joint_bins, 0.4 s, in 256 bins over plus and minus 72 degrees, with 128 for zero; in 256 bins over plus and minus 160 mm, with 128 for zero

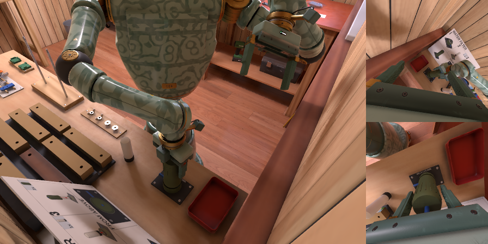R joints 85 8 -92 70 -128 100 82, 519 -16 957, 0 1 -100, 77 64 0, 67. L joints 61 53 -24 134 106 -115 -80, 459 218 1220, 67 -32 -67, -10 -93 34, 110. Torso joints 378. Base. Camera 896 -47 1531, -69 10 -71, 11 99 3

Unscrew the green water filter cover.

122 128 138 128 116 136 205 154 128 128 128 128 128 128 128 255 128 128 128 128
